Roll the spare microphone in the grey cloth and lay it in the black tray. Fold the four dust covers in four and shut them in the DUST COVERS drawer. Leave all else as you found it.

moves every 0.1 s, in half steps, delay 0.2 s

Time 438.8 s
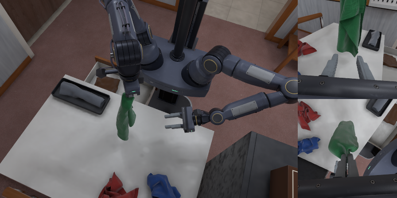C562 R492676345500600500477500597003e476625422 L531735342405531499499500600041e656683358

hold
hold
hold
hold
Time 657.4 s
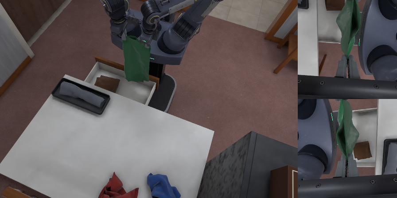C562 R482706444512599511464515408003e428627497 L510706433498599516536485592003e582623446

R506564532 L517566528
R505570528 L515570522
R502572523 L514572518
R503570518e481520452 L514572514
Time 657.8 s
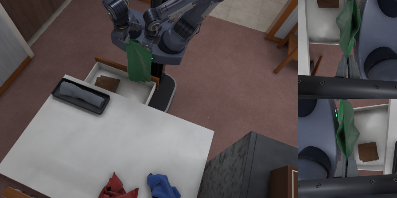C562 R484720450513598513464517408003e427629492 L513720438499598519536483592003e579623443

R501546513 L512548508
R497518510 L509520505
hold
hold
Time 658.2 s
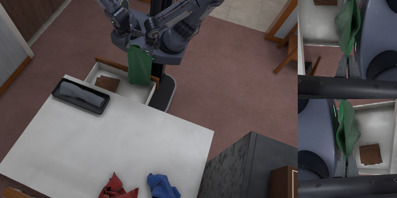C562 R485729451513598513464517408003e424632485 L513729440499598519536483592003e576624438

hold
L508500499
hold
hold
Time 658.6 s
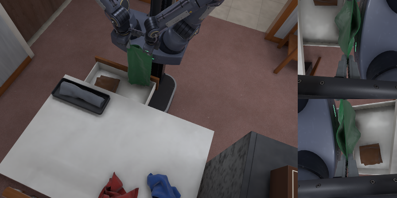C562 R485729452513598513464517408003e424632485 L513729440499598519536483592003e576624438

hold
hold
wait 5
R500518500 L504518499
R499534492 L498534494
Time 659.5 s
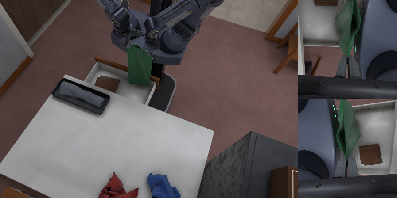C562 R485729452513598513464517408003e424632485 L513729440499598519536483592003e576624438

R493536477 L491536478
R487526466 L486526465
R486516465 L487518462
R488512468 L488512468
